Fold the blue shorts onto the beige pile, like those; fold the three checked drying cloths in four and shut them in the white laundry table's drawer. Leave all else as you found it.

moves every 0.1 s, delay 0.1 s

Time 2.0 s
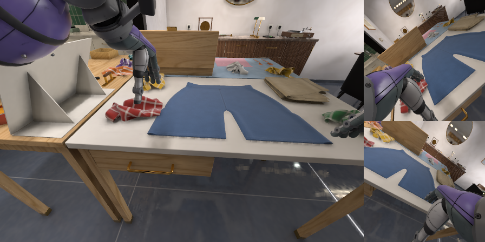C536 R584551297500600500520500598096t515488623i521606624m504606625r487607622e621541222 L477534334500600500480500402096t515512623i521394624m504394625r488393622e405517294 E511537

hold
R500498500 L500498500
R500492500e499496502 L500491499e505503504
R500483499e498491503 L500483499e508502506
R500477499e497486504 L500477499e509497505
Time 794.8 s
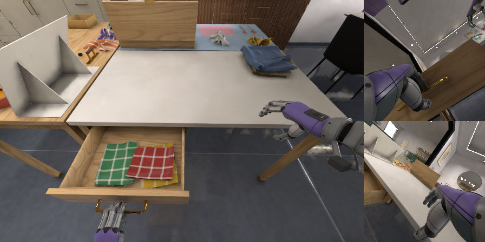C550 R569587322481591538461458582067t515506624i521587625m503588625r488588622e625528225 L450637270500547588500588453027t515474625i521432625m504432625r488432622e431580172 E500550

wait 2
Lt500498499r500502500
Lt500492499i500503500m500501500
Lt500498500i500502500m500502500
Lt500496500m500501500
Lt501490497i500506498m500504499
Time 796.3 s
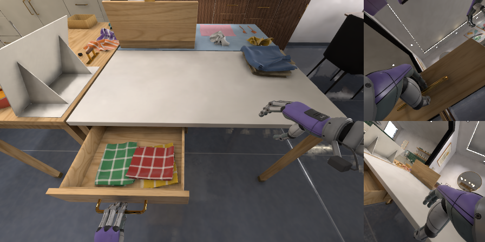C550 R569587322481591538461458582067t515506624i521587625m503588625r488588622e625528225 L450637270500547588500588453011t516464623i521440624m504437624r488437622e431581172 E500550

Lt500501500i500499500m500499500r500504500
Lt501485494i500509497m500505498r500502500
Lt499500500i500501500m500502500
Lt500498500i500500501m500501500
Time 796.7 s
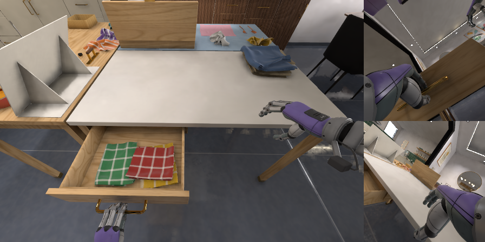C550 R569587322481591538461458582067t515506624i521587625m503588625r488588622e625528225 L450637270500547588500588453007t516462622i521442624m504439624r488440622e431581172 E500550

Lt501492498i500502500m500501500r500503500
Lt502483494i499508497m500504498r499500500
Lt501488496i500507498m500504499r500504500
Lt501487495i500505498m500504499r500503500
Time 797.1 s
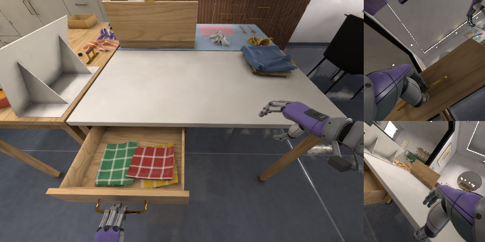C550 R569587322481591538461458582067t515506624i521587625m503588625r488588622e625528225 L450637270500547588500588453000t516458622i521446623m504441624r488441622e431581172 E500550

Lt502483492i500508497m500503499r500504500
Lt503479490i499509496m500504499
Lt503476488i499511495m501504499
Lt503475487i499513494m501504498r500501500
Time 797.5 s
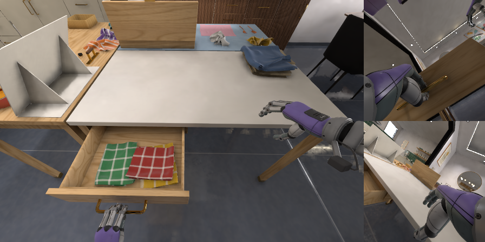C550 R569587322481591538461458582067t515506624i521587625m503588625r488588622e625528225 L450637270500547588500588453000t516457622i521447623m504446622r487444622e431581172 E500550

Lt504475487m500504498r500502500
Li499513494
Lt504474486m500503499r500502500
hold
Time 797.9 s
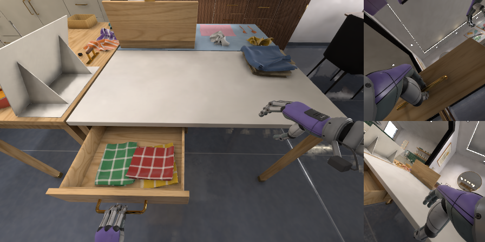C550 R569587322481591538461458582067t515506624i521587625m503588625r488588622e625528225 L450637271500547588500588453000t515456622i519448623m504448622r487446622e431581172 E500550

hold
L500498502i501513494
L500498505
L500498508501500500500m500503499
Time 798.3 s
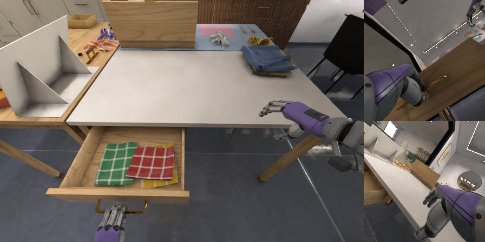C550 R569587322481591538461458582067t515506624i521587625m503588625r488588622e625528225 L450637271500547588500588453000t515456622i518448623m505449622r487447622e431581173 E500550

L499498512
L500498516t505473486
L500498518501500500500r500501500e497507509
L500498518t505473486
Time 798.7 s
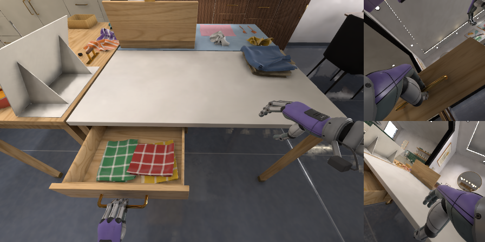C550 R569587322481591538461458582067t515506624i521587625m503588625r488588622e625528225 L450637276500546589500589454000t515457622i518448623m504450622r487447622e431584175 E500550

L500498519501500500500t500506502i503495502m500497503r500502500
L500498519i503498502m500499503
L500498518t500505502i503499502m500500502
L500501517500500500500m500502501
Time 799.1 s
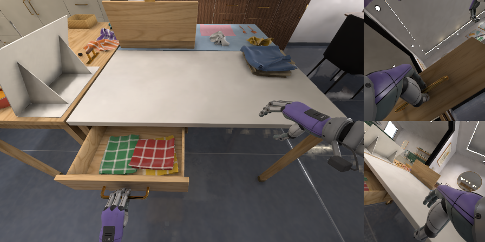C550 R569587322481591538461458582067t515506624i521587625m503588625r488588622e625528225 L450637284500544590500590456001t515462624i520445625m504448625r487449622e431587179 E500550

L500501518i500502501
L500501519501500500500t501493498i500499500r500502500
L500501518t502480493i499506497m500504497r500503500
L500501518t504469486i499513493m500507495
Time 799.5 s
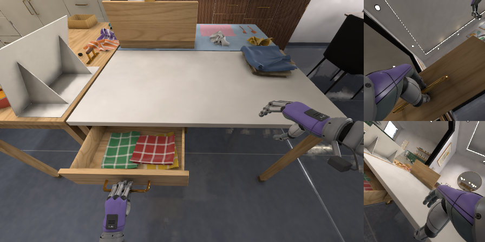C549 R569587322481591538461458582067t515506624i521587625m503588625r488588622e625528225 L450636291500543590500590457000t515462624i521449624m504450625r487450622e432590184 E500550

L500500519501500500500t505468483i499515492m500508495
L500499520t505470484
L500498519501500500500
L500498519
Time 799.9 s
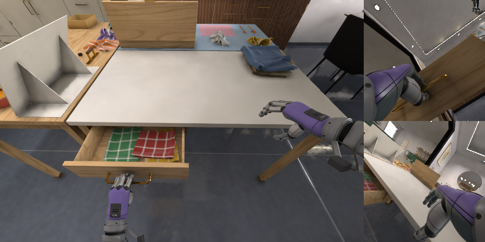C550 R569587322481591538461458582067t515506624i521587625m503588625r488588622e625528225 L450637299500542591500591458000t514457622i521450624m503454623r487452622e432594189 E500550

L500497519501500500500r500501500
L500497519
L500497518501500500500
L500498519
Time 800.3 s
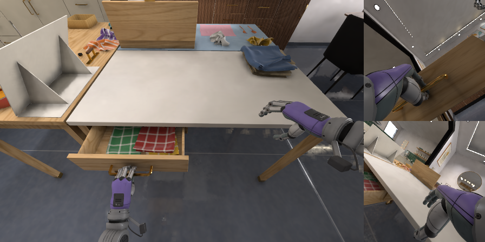C550 R569587322481591538461458582067t515506624i521587625m503588625r488588622e625528225 L450637306500540591500591460000t514457622i521450623m503454623r487453622e433597194 E500550

L500498519501500500500
L500497518
L500497518
L500498519501500500500
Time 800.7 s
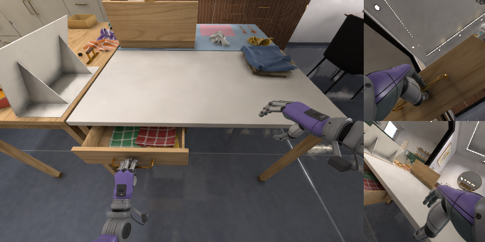C550 R569587322481591538461458582067t515506624i521587625m503588625r488588622e625528225 L450637313500539592500592461000t514457622i521450623m503454623r487453622e434600200 E500550

L500498519
L500498519
L500498519500500500500
L500498519501500500500
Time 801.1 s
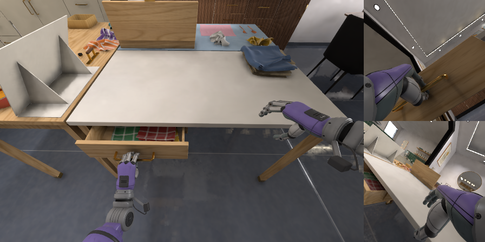C550 R569587322481591538461458582067t515506624i521587625m503588625r488588622e625528225 L450637321500538593500593462000t514457622i521450623m503454623r487453622e435602207 E500550

L499498518
L499498517
L499498515500500500500
L499498511
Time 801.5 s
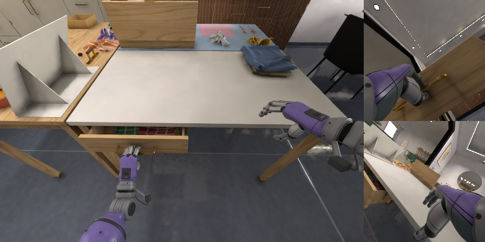C550 R569587322481591538461458582067t515506624i521587625m503588625r488588622e625528225 L450637328500536593500593464000t514457622i521450623m503454623r487453622e436603213 E500550

L499498508
L499498504500500500500
L499498502
hold
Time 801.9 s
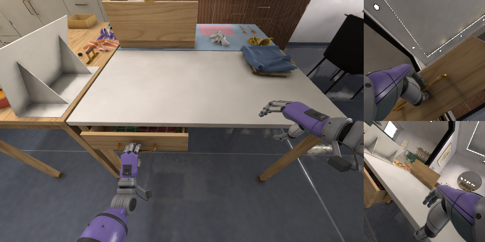C550 R569587322481591538461458582067t515506624i521587625m503588625r488588622e625528225 L450637331500536593500593464000t514457622i521450623m503454623r487453622e436604217 E500550

hold
L499498502
L499498503
L499498506
L499498507
L499498509
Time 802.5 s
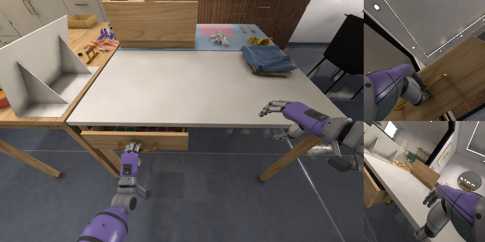C550 R569587322481591538461458582067t515506624i521587625m503588625r488588622e625528225 L450637332500536593500593464000t514457622i521450623m503454623r487453622e436604218 E500550

L499498510
L499498511
L499498511
L499498512
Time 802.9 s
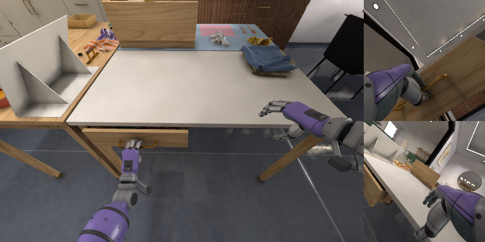C550 R569587322481591538461458582067t515506624i521587625m503588625r488588622e625528225 L451637335500536593500593464000t514457622i521450623m503454623r487453622e437604221 E500550

L499498511
L499498510
L499498508
L499498507
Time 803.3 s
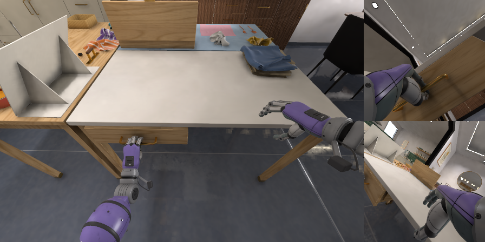C550 R569587322481591538461458582067t515506624i521587625m503588625r488588622e625528225 L451637340500536593500593464000t514457622i521450623m503454623r487453622e437605225 E500550

L499498505
hold
hold
hold
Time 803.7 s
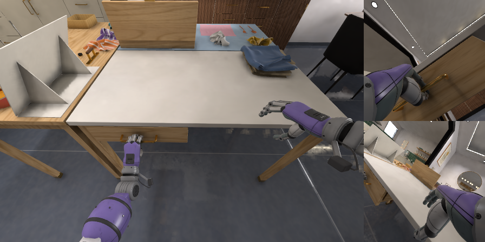C550 R569587322481591538461458582067t515506624i521587625m503588625r488588622e625528225 L451637342500536593500593464000t514457622i521450623m503454623r487453622e437605227 E500550

L499498502
L499498503
L499498503
hold
hold
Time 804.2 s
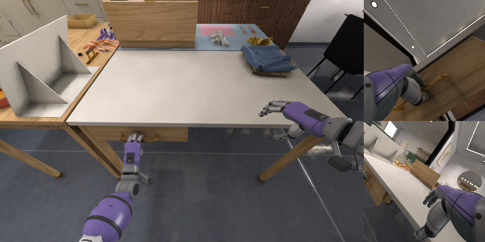C550 R569587322481591538461458582067t515506624i521587625m503588625r488588622e625528224 L451637343500536593500593464000t514457622i521450623m503454622r487453622e438605228 E500550

hold
L499498501
L499498502
L499498502
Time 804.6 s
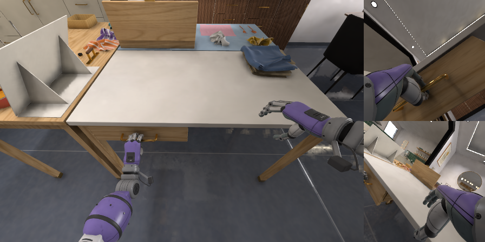C550 R569587322481591538461458582067t515506624i521587625m503588625r488588622e625528225 L451637344500536593500593464000t514457622i521450623m503454622r487453622e438605229 E500550

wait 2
L499498503
L499498505
hold
L499498505
hold
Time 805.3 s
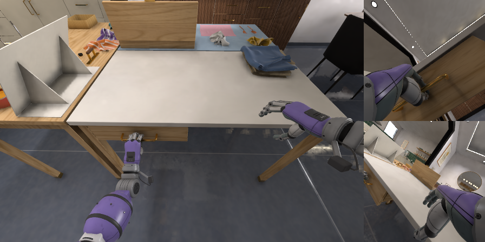C549 R569587322481591538461457582067t515506624i521587625m503588625r488588622e625528225 L451637344500536593500593464000t514457622i521451623m503454622r487453622e438605230 E500550

hold
L499499502t506470484i499515493
L499499500t506469483m502505497
L499498498
L499498496t506470484i500515492
L499498496t505477489i501511494m500502498r500498500
L500498495t502493498i501502499m500495501r500493500
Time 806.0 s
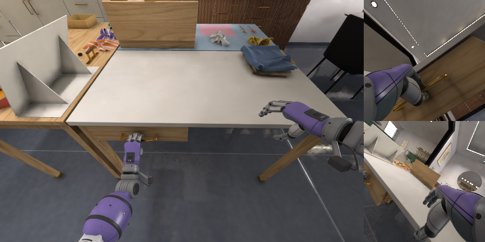C550 R569587322481591538461458582067t515506624i521587625m503588625r488588622e625528224 L451637343500536593500593464000t514457622i520450624m505453623r487453622e438605228 E500550

Lt501507502i500492502m499490502r500488500
L500498495t500507502i500493502r500492500
L500499496t500511501i500490501m499489501r500492500
L500501496t500505501i500496501m500496501r500497500
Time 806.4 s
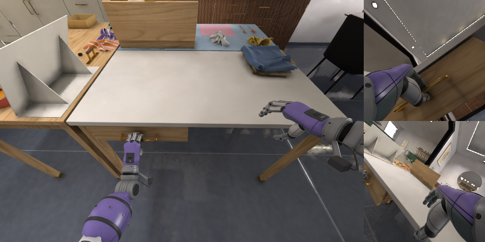C550 R569587322481591538461458582067t515506624i521587625m503588625r488588622e625528225 L450636342500535594500594465003t515463624i521445625m504445624r487443622e437605227 E500550

Lt500507500i500494500m500493501r500493500
L500501498t500502500i500498500m500498501r500497500
L500500498t500504500i500494500m500494500r500494500
L500500497t500500499i500498500m500499500r500499500
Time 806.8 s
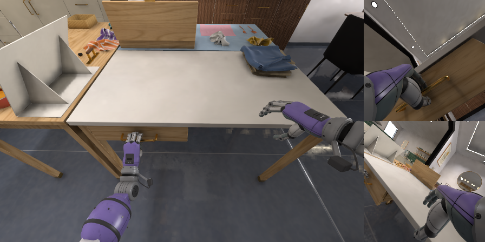C550 R569587322481591538461458582067t515506624i521587625m503588625r488588622e625528225 L450636341500536593500593464017t515470625i521438625m504438626r487437622e437605226 E500550

Lt500505500i500494500m500494500r500494500
L500500498t500501500i500499500m500499500r500499500
L500500498t500506500i500494500m500494500r500493500
L500500498t500502500i500498500m500498500r500498500
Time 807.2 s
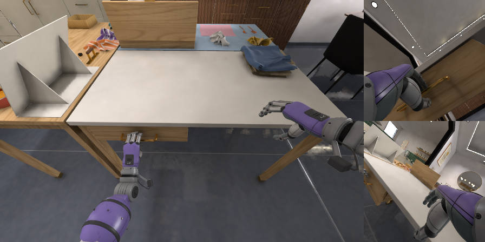C550 R569587322481591538461458582067t515506624i521587625m503588625r488588622e625528225 L450636340500536593500593464025t515473624i521433626m504433626r487433622e437605225 E500550

L500500498t500507500i500493500m500493500r500493500
L500500498
hold
hold
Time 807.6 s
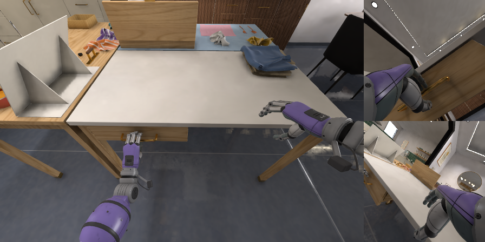C550 R569587322481591538461458582067t515506624i521587625m503588625r488588622e625528225 L450636340500536593500593464036t515478624i521428626m504428626r487427622e437605224 E500550

hold
hold
R500500499 L500497493
R500501498t500498500i500502500m501502500r500502500 L500494486
R501502497501501500500 L500491477
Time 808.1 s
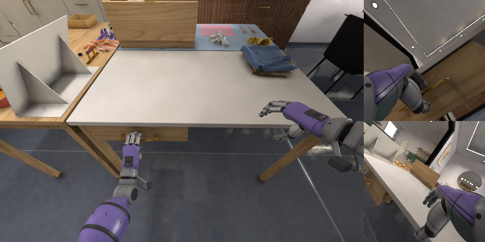C550 R569587321481591538461458582068t515506624i521588625m504588625r488588622e625528224 L450635337500536593500593464039t515480624i521426626m504426626r487425622e437604221 E500550

R501503496502501501500 L500489471t500502500i500498500m500498500r500499500e492495469
R502503495502501501500 L498486466499500500500r500498500
R502503494t500498500i500503500m500502500r500503500 L497484467498500500500r500499500
R502504494502501501500t500497500m500503500 L497486473496500500500t500504500i500496500m500496500r500496500
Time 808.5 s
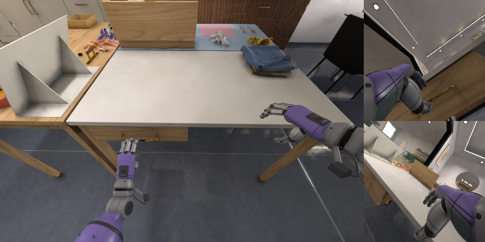C550 R570588320481590540463455581070t515504624i521589625m504590625r487590622e625529223 L450630325500537593500593463042t514482624i521424626m504424626r487424622e434602210 E500550

R501504494i500503500 L496489480496500500500t501502500i500498500m500498500r500498500
R501504494502501501500 L495491485496500500500t501506500i500494500m500494500r500494500
R502504493502501500500t500497500i500502500m500502500r500502500 L495492487496500500500t500502500i500499500m500499500r500498500
R502504494502501500500t500496500i500503500m500503500r500504500 L496492486496500500500t500507500i500494500m500494500r500493500
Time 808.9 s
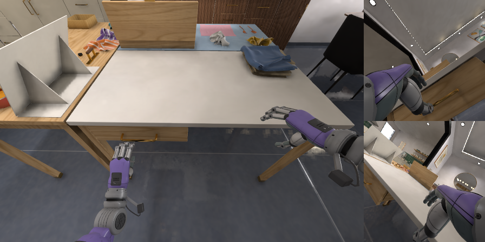C550 R571590317481588543465453581076t515501624i521592626m504592625r487593622e625530219 L448626317500543590500590457050t515485624i521420626m504420626r487420622e433599198 E500550

R502504494502501501500t500497500 L495492486497500500500t500502500i500499500m500499500r500498500
R502505494 L495492486497500500500t500507500i500493500m500493500r500493500
R502504493502501501500t500498500i500503500m500503500r500502500 L495491486497500500500t500502500i500498500m500498500r500499500
R502504493502501501500t500497500i500503500m500504500r500503500 L495491485497500500500t500507500i500493500m500493500r500494500
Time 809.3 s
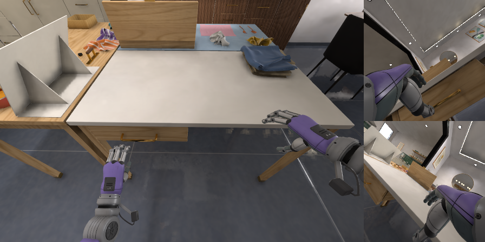C550 R572592315480587546466450580083t515498624i521596626m504596625r487597622e624534214 L446622311500548588500588452062t515491625i521415626m504415626r487414622e432594189 E500550

R502504494502501501500m500503500 L495492486497500500500t500502500i500498500m500498500r500498500
R502504494501501500500t500497500i500503500m500503500r500503500 L494493487497500500500t500507500i500493500m500493500r500493500
R501504494501501500500 L494492487498500500500t500503500i500497500m500497500r500497500
R501504494502501501500 L495492488498500500500t500508500i500492500m500492500r500492500
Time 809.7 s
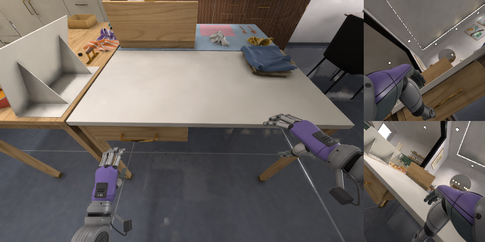C550 R572593312481586548468448579090t515494624i521600626m504599625r487600622e623537210 L444620305500552586500586448071t515496625i521410626m504410626r487410622e431591184 E500550

R502504494502501501500t500498500i500502500m500503500r500503500 L495493489498500500500t500503500i500497500m500497500r500497499
R503505494502501501500t500497500i500503500m500503500r500503500 L494494489497500500500t500508500i500493500m500492500r500492499
R502505494502501501500 L494494490t500504500i500497500m500496500r500496500
R502504494502501501500 L494494491498500500500t500508499i500493499m500492499r500492500
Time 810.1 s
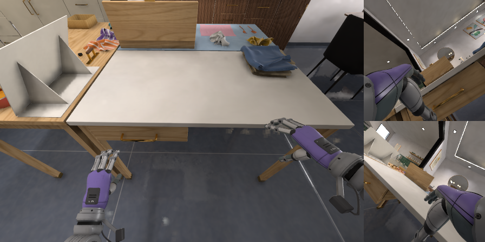C550 R573595310480584551470446578096t515491624i521603625m504602625r487603622e621541205 L442617301500555584500584445085t515503625i521403626m504403626r487403621e430587179 E500550

R502503494502501500500t500498499i500503499m500503500r500503499 L494495492498500500500t500504500i500496500m500496500r500496500
R501503494501501500500t500497499 L494495493498500500500t500506499i500494499m500494500r500494500
R501503495501501501500t500498500 L495497495t500502500i500498500m500498500r500498500
R501503497t500498500i500502499m500502500r500502500e497504495 L497497497t500503499i500497499m500496500r501496500
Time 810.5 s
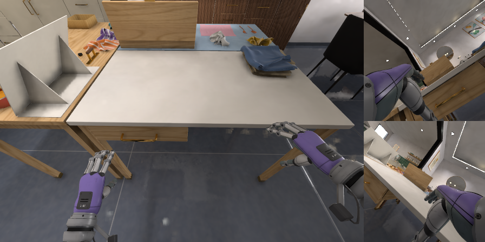C549 R573596308480583553471444577096t515489623i521604625m504605626r487605621e619545200 L439615297500557582500582443096t515510624i521396625m504396626r487396622e429583175 E500550

R501502498e499500498 L497498498
Re500499500 L498499499499499500500
hold
R500500500501500500500 L500500500500500500500
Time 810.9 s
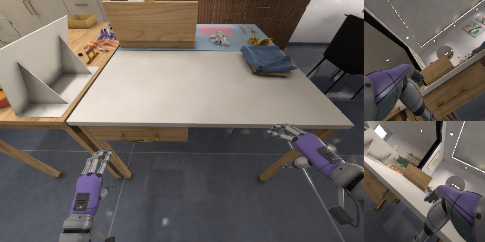C550 R574597307480582553472443577096t515488623i521602626m504606626r487607621e618546199 L438614297500558582500582442096t515512623i521394624m504394626r488393622e429582174 E500550

hold
hold
hold
hold
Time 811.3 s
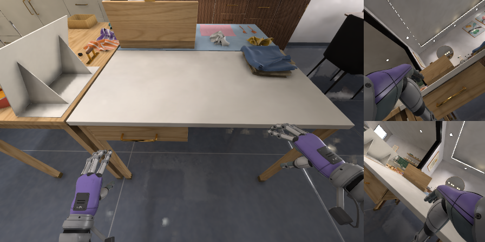C550 R574597307480582554472442577096t515488623i521602626m504606626r487607621e617547198 L438614297500557582500582443096t515512623i521394624m504393626r488393622e429582174 E500550

hold
hold
hold
hold
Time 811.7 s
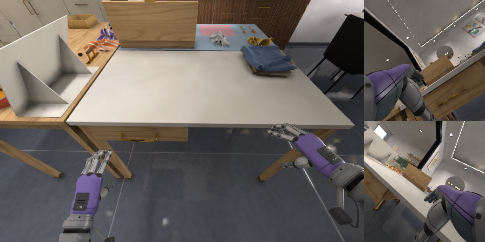C550 R574597307480582554472443577096t515488623i521602626m504606626r487607621e617547198 L438614297500557582500582443096t515512623i521394624m504393626r488393622e429582174 E500550

hold
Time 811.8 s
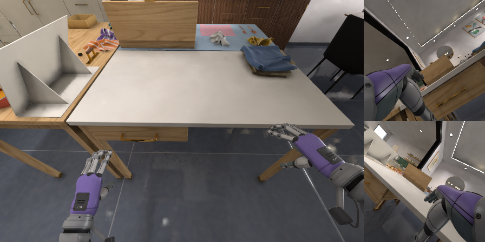C550 R574597307480582554472443577096t515488623i521602626m504606626r487607621e617547198 L438614297500557582500582443096t515512623i521394624m504393626r488393622e429582174 E500550

hold
hold
hold
hold
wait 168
done
